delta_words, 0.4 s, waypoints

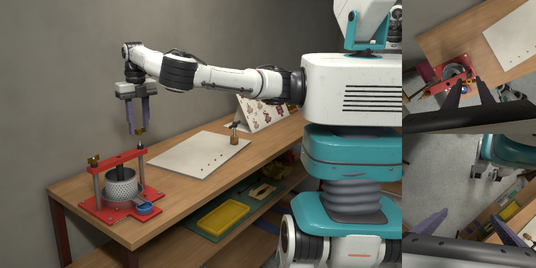R 672 294 1263, 0 100 0, -100 0 6, 128. L -210 406 1109, 0 100 0, 83 0 56, 41. Base. Camera 645, 0 36 93, 100 0 0

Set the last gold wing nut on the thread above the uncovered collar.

R right 0 L down 21 away 1 tipaway 0 close 10 B500500500
